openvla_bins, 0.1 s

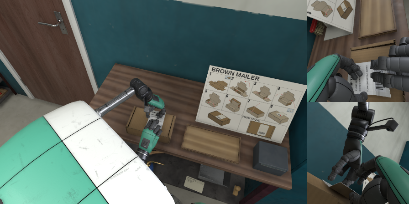R 6 109 1003, 42 -43 80, 16 -84 -53, 23, tips 15 25 124, 24 63 126, 6 63 125, -10 41 66, -21 40 59. L 0 67 1052, -22 64 74, -95 5 -32, 34, tips 14 -22 124, 23 -71 125, 7 -71 125, -10 -40 66, -21 -39 60. Base. Camera 1737, -1 -61 -79

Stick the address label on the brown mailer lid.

128 128 128 128 128 128 56 128 128 128 128 128 128 128 128 128 128 128 128 128 127 129 128 128 128 128 128 128 103 128 128 128 128 128 128 128 128 128 128 128 128 128 128 128 128 128 128
